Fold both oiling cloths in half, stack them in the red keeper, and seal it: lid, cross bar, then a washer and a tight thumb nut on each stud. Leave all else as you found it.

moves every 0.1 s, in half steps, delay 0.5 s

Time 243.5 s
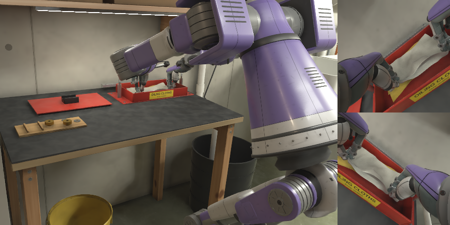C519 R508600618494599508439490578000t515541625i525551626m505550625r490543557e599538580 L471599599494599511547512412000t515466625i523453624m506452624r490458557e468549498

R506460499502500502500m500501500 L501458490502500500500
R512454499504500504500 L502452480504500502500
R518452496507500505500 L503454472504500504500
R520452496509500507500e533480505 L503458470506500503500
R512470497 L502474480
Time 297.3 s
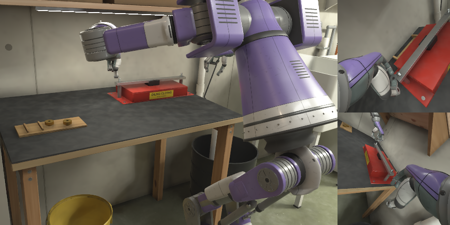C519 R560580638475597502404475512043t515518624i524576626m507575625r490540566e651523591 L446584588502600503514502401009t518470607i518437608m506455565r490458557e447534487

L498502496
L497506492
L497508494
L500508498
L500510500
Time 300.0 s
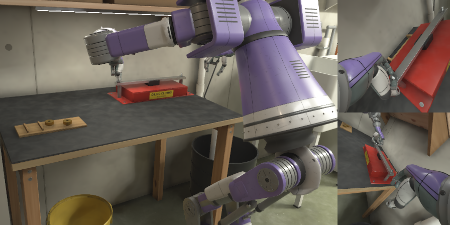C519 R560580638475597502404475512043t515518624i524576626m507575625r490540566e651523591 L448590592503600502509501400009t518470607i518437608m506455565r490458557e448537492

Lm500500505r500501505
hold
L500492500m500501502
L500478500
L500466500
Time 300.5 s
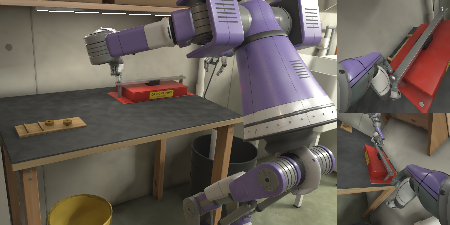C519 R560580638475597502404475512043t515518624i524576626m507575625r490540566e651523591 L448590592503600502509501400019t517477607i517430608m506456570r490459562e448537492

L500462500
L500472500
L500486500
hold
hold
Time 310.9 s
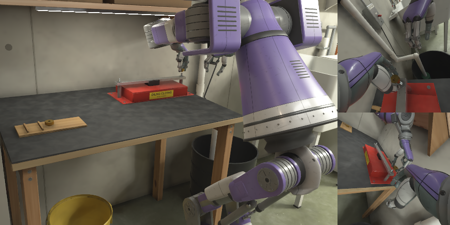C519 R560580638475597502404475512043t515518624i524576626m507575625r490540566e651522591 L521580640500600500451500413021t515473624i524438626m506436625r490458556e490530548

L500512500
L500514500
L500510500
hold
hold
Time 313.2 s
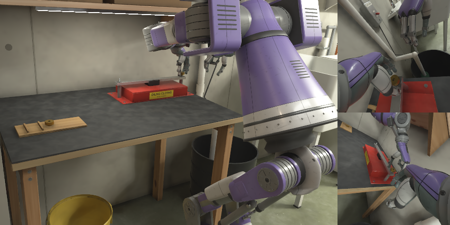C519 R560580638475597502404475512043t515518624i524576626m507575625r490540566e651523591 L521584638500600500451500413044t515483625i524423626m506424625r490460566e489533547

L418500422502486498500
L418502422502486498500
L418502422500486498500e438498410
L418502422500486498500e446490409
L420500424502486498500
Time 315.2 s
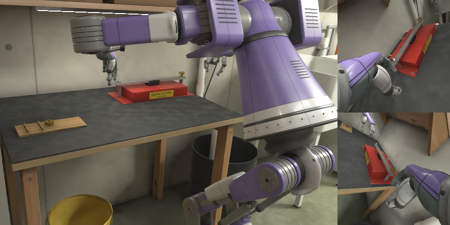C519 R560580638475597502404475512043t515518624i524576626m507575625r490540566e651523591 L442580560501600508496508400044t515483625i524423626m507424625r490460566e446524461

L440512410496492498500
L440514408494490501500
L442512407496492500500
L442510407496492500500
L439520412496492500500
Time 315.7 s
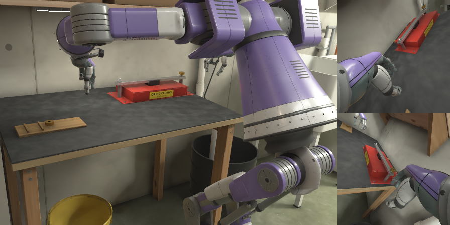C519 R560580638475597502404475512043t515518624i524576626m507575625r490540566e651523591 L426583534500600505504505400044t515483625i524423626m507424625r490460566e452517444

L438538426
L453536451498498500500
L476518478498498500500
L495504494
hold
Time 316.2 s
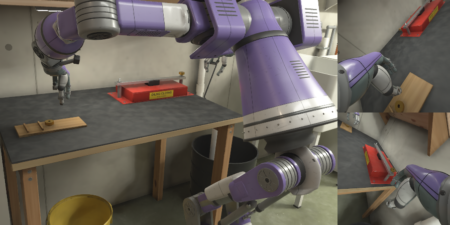C519 R560580638475597502404475512043t515518624i524576626m507575625r490540566e651523591 L409586509500600501512501401044t515483625i524423626m507424625r490460566e457511435

hold
L502524500
L504546498
L504544498
L502530498
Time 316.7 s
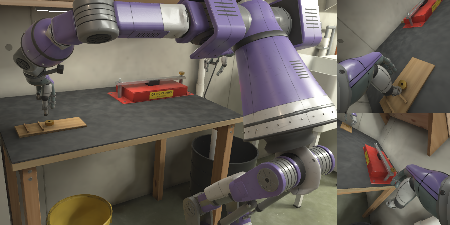C519 R560580638475597502404475512043t515518624i524576626m507575625r490540566e651523591 L401592500500600500514500401044t515483625i524423626m507424625r490460566e456513437

L502524500
L500520500
L500512500
hold
hold
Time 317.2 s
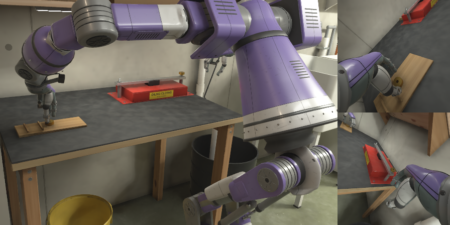C519 R560580638475597502404475512043t515518624i524576626m507575625r490540566e651523591 L402599499500600500514500401044t515483625i524423626m507424625r490460566e455515438

L500500500
Lt500497500i500504500m500503500
Lt500494500i500506500m500505500
Li500506500m500505500
Lt500495500i500507500m500505500
Lt500495500i500507500m500505500
Lt500495500i500507500m500505500
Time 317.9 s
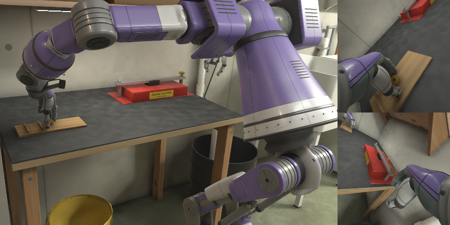C519 R560580638475597502404475512043t515518624i524576626m507575625r490540566e651523591 L402603499500600500514500401044t515483625i524423626m507424625r490460566e454516440

Lt500495500i500507500m500505500
Lt500499500m500505500
Li499502499m500505500
Lt500494498i499505498m500501499
Lt501486497i499507498m499503498r500500498
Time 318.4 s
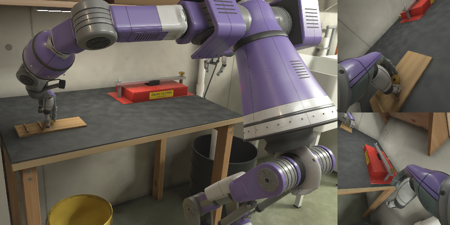C519 R560580638475597502404475512043t515518624i524576626m507575625r490540566e651523591 L402603499500600500514500401029t515476625i524433626m507431625r490460566e454516440

Lt501480495i499510497m499505497r500500497
L500498500t502482495
L500482502i498510497m500507497r500500497
L503464506r500500497
L514450523502500500500
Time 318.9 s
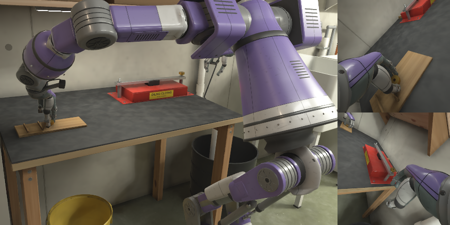C519 R560580638475597502404475512043t515518624i524576626m507575625r490540566e651523591 L402603499500600500514500401024t515476625i524437626m507436626r490460566e454516440

L524446542506500501500t502483496i498511497r500500497
L533452563506500501500
L538466574r500499497
L541476582502502500500t502482495
L543482586
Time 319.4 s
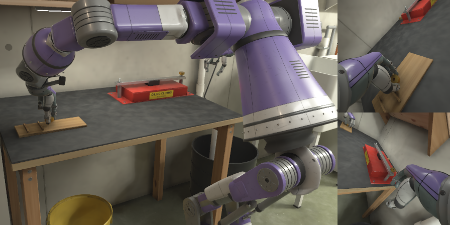C519 R560580638475597502404475512043t515518624i524576626m507575625r490540566e651523591 L402599500500600500514500401021t515473624i525438626m506436625r490460561e454515438

L543484586502502500500m500508497r500499499
L543484586
L543484584
L543484586502502500500i497511496r499499499e478520544
L543484586
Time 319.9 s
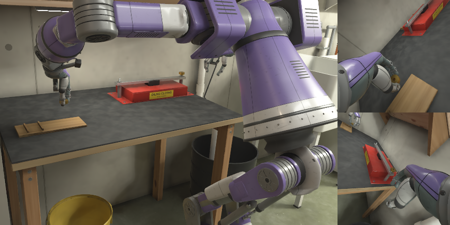C519 R560580638475597502404475512043t515518624i524576626m507575625r490540566e651523591 L411588517499600503513503401021t515473625i525438626m506436625r490459557e455513438

L543482588502502500500
L545486586
L543484588
L541484586500502500500
L543484586
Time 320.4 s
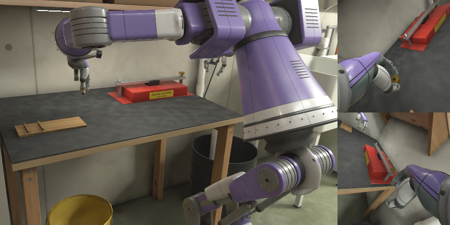C519 R560580638475597502404475512043t515518624i524576626m507575625r490540566e651523591 L423584541500600504512504401021t515473625i525438626m506436625r490458556e450519448

L543486584e493512573
L538494576e497508571
L533500571498502500500e501510570
L528506561496502500500e505510568
L528508557496502500500e507506568
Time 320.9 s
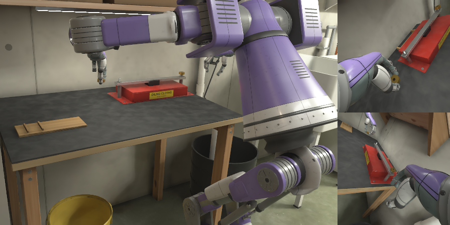C519 R560580638475597502404475512043t515518624i524576626m507575625r490540566e651523591 L435580565500600504510504401021t515473625i524438626m506436625r489457556e446525465

L525508552496500500500e508504561
L516506535496500500500e508506539
hold
hold
Lt503481495m500507498
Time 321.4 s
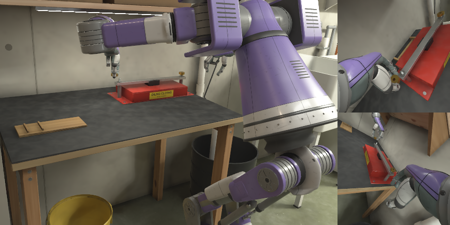C519 R560580638475597502404475512043t515518624i524576626m507575625r490540566e651522591 L445578585500600503509503400021t515473625i524438626m506436625r489457556e445528485

hold
L502502498
L501506494
L501508494
L502508498
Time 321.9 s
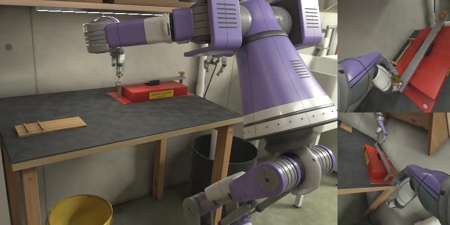C519 R560580638475597502404475512043t515518624i524576626m507575625r490540566e651522591 L449580593500600500509500400021t515473625i524438626m506436625r489457556e447529494

L500508500
L500510500
L500514500
L500514500
hold
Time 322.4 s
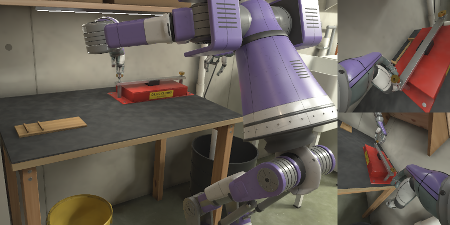C519 R560580638475597502404475512043t515518624i524576626m507575625r490540566e651522591 L449581592500600500509500400021t515473625i524438626m506436625r489457556e447529493

L500502498
hold
hold
R466498500498514502500 Lt501491498i499506499m500504499
R432496501498526504500e470494523 L500498500t500501500i500501500m500501500
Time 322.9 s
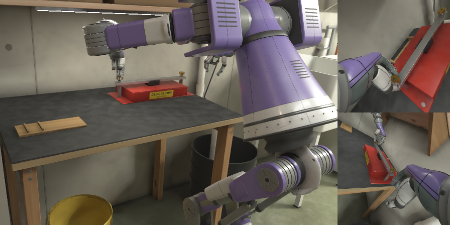C519 R560580638475597502404475512043t515518624i524576626m507575625r490540566e651522591 L449584592500600500509500400021t515472625i525437626m506436625r489457556e447531493

R420494502498530504500t500501500 L502484500i500499500m500499500
R422494502499530506500 L502468500502496500500t500502500i500499500m500499500
R423494498499530506500 L504470498510488501500t500502500i499498499m500499499
R419494498499530506500e448520525 L504486498518480500500t500504500i499495500m500497500r500501502
R420492502499530506500e446536522 L504498498520478500500t500508500i499490500m500491500r500501505
R418494502499532506500 L504498498522476500500t500508500i500490500m500491500
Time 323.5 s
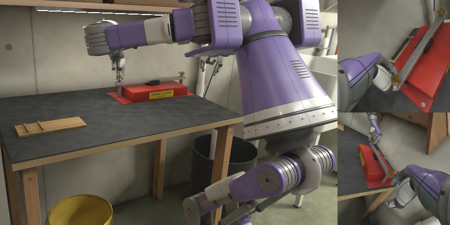C519 R553580638474597504406474522043t515518624i524576626m507575625r490540566e648522594 L449584592500600500509500400022t515473625i525436626m506435626r489457556e447531493

R418494502499534506500 L506496497524474502500i500493499r501501506
R422494504499532506500 L506496497522474502500t500502500r501501505
R448496503498522504500 L506498497522476500500r500501505
R478498500500510502500 L508500497522476500500
L506498499514484501500
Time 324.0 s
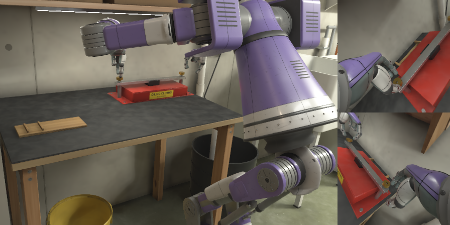C519 R531578638471595509417471547042t515518624i524576626m507575625r490540566e635525601 L450579592499599511522511403032t515478625i524430626m506430626r489458558e446531488

L504498502506494501500
L500500500
hold
hold
hold
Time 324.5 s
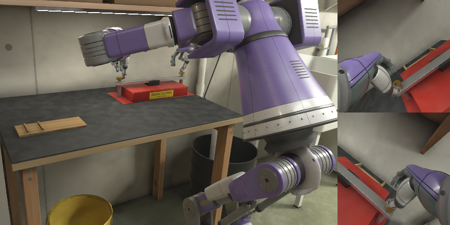C519 R515577639470594514431468565042t515518624i524576626m507575625r490540566e621533604 L451578592494595531544531415044t515483625i524424625m506424626r490460566e447537482

hold
R502502500
hold
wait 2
Lt509495500i500492500m500497500
Lt536478495i501476498m500484503r500501513
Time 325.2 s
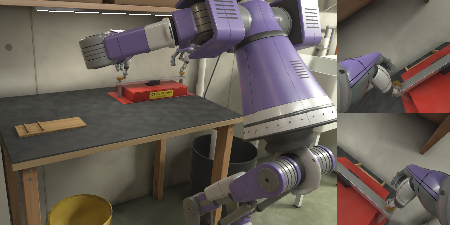C519 R515577639470594514431468565042t515518624i524576626m507575625r490540566e621533604 L451578592492594533546533417044t515483625i524424625m506424626r490460566e448538482

Lt551456481i502453487m500452497r498483543
Lt542439464i502449479m499435482r494434551
Lt507435455i501463479m498450480r493401520
Lt489454466m498471480r495419492
Lt490478482i500494494m499492493
Lt496495496i498503503m500502502r500490492
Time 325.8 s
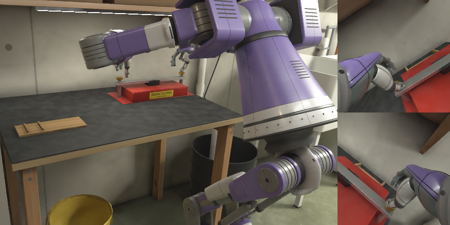C519 R515577639470594514431468565042t515518624i524576626m507575625r490540566e621533604 L451578592492594533546533417046t539471624i525407625m506413628r490461574e448538482

Lt498510507i492529520m499531517r501511507
Lt490525513i491563527m500582509r503561515
Lt479538511i494575518m501594474r506593487
Lt468545498i498558504m502568454r506579455
Li500529497m502525464r504537450
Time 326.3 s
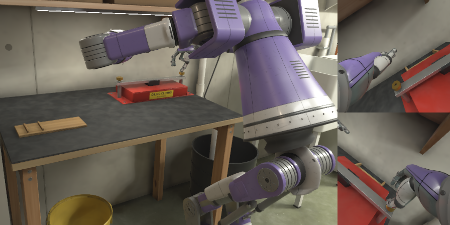C519 R515577639470594514431468565042t515518624i524576626m507575625r490540566e621533604 L451578592492594533546533417028t560399575i526361602m504351606r482361604e448538482

Lt484520493i500509498
Lt493507497i500502499m501501494
Lt496503499i500504499m500500495r500500497
Rt509505501i500508500m500503501r500500501 Lt498502499i500504499m500500496
Rt537523495i501526497m500520503r500499513 Li501504499
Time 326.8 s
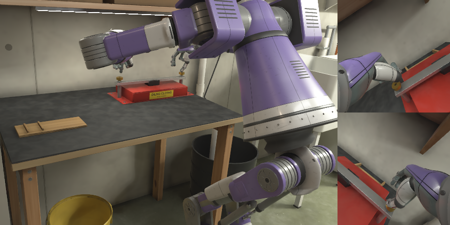C519 R515577639470594514431468565042t515518624i524576626m507575625r490540566e621533604 L451578592492594533546533417000t533442585i517442627m505455585r489458583e448538482

Rt552544480i502546488m499546499r497517543 Lm500500499
Rt542560463i502552478m498562485r494565551
Rt507564455i501536479m498549480r493596522 Li500501500
Rt489545466i500521483r495586487
Rt491518486i500506494m499511491r499537484
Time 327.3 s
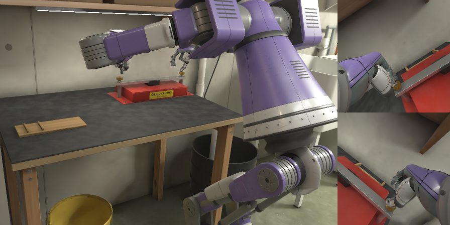C519 R515577639470594514431468565043t520521625i524580626m507577626r490540567e621533604 L451578592492594533546533417000t521455580i517450625m506456575r490460566e447538482

Rt495502500i498495505m499503497r500509493
Rt497488509i492467523m499473514r501486510
Rt489475513i491435527m500420511r503442515
Rt478462509i494426517m502402473r506409487
Rt467456496i498445503m502431451r506423454
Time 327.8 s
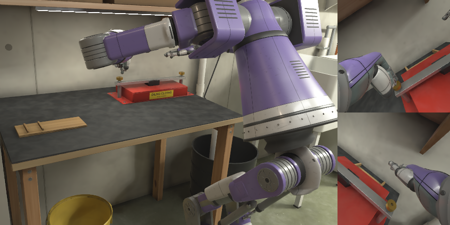C519 R515577639470594514431468565028t562600576i526640601m505646609r483637605e621533604 L451578592492594533546533417000t521456580i518452625m506456574r490460566e448538482

Rt473467493m502475458r504462450
Rt486482494
Rt495495497i500496499r500499491
Rt497497498i500495499 L498500500
R518504502 L484504500e498490498
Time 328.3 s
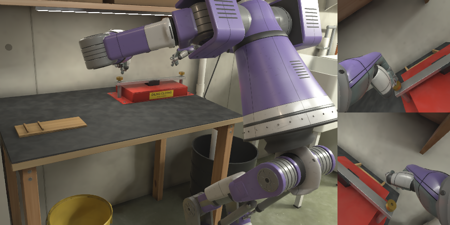C519 R515577639470594514431468565000t543571589i517570629m505554603r487559608e621533604 L451578592492594533546533417000t521456580i518453624m506456574r490460566e448538482

R542508502i500496499 L464508498
R557512502 L458512498
R555516502 L462516498
R536522502 L474522499
R514532501 L490528499
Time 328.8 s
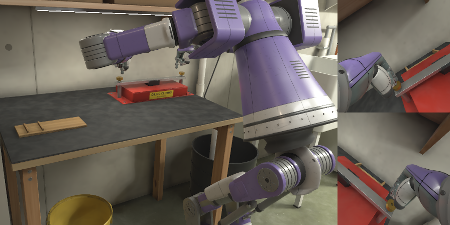C519 R516577639470594514431468565000t522545580i517551625m506544575r490540566e621533604 L451578592492594533545533417000t521456580i518453624m506456574r490460566e448538482

R498524496 L504522504
R489510489 L511508509
R485500488 L515500512
R480500484 L518500514
R476500482 L517500512
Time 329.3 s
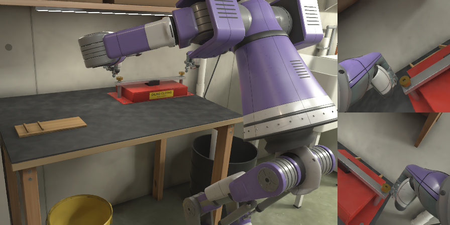C519 R528582640470594515431468565000t521544580i517548625m506544575r490540566e632533600 L442582591492594533546533417000t521456580i518453624m506456574r490460566e447537480

R474500483i499505502e483502506 L515500510
R477500492i499506502 L519500508
R480500498i499507503 L521500504i500502499
R480500504i499508503 L518502498i500503499
R481500508i498510504 L515502492
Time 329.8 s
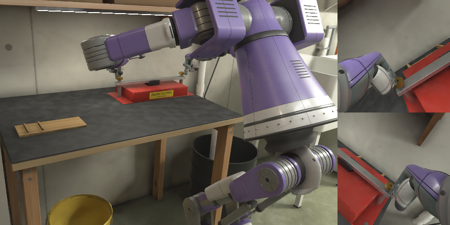C519 R526584637470594515431468565000t521544580i518542622m506544575r490540566e630535600 L445584594492594533546533417000t521456580i517451625m506456574r490460566e448540483

R484500516i498512505 L515502488
R488500521i498513505 L512502485
R497500524i498513504 L506502481i501505498
R503500526i498511503 L500500478i501506498
R504500522 L494502477
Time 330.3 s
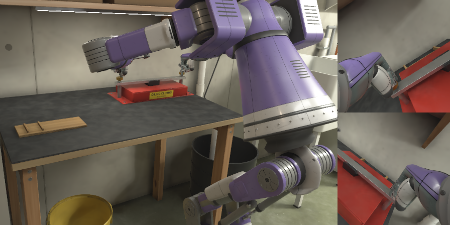C519 R520584635470594514431468565000t521543580i519539621m506544575r490540566e626536602 L450584595492594534545533417000t521456580i517451625m506456574r490460566e449541485

R508500519 L486502477i500502499
R509500513i500498500 L478502480i500501499
R513500511i501495499 L474502485i499498501
R515500509i501494498 L475502491i499495502e495486490
R517500504 L476502497i498494502
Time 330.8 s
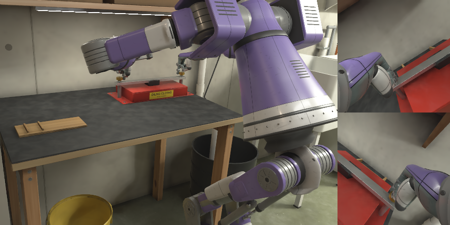C519 R518585640470594514431468565000t521544580i516553626m506544575r490540566e623536603 L453584592493594534545533417000t521456580i518454624m506456574r490460566e449542482

R516500498i500496499 L474500503i498493502
R515502490 L475500507i498490504
R513502487 L477500514i497488504
R510502485i501495498 L486500522i497487504
R506502481i501494498 L497498524i497489503
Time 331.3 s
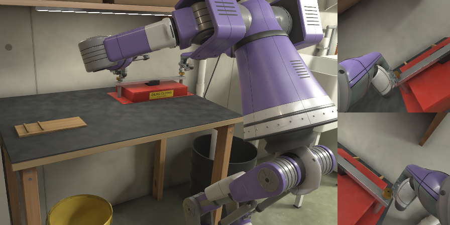C519 R521584643470594515431468565000t521544580i517550625m506544575r490540566e625535602 L449584588493594533545533417000t521457581i519460622m506456574r490460566e448540478

R503500476i501494498 L502498524i497490503
R495500474i501493498 L508498521
R487500473i501492498 L510500517i498495501
R479500472 L512500515i499498500
R471500471i501492497e484502506 L511500511i500502499
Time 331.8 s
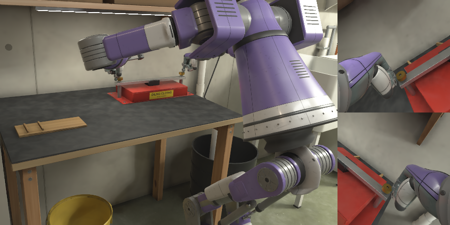C519 R525585641470594515431468565000t521544580i516554626m506544575r490540566e629535601 L444585590492594533546533417000t521457581i518455624m506456574r490460566e448539479

R465500473i501496498 L513500505
R471500493i500501500 L514502503i500501500
R478500504i499503501 L520502498
R481500510i499505502 L521500492i500502499
R484500516i499506502 L513500489i501503499
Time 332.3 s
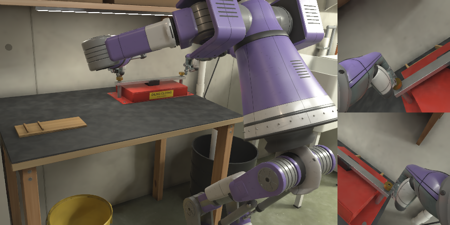C519 R526585638471594515432468566000t521543580i518542622m506544575r490540566e630536600 L447584595492594533545533417000t521456580i517449625m506456574r490460566e448540484

R488500521 L511502487i501505498
R496500523i499506502 L504502481
R503500526i499507503 L500502478
R507500527i499508503 L492502479
R513500529i499506502 L486502477i499500500
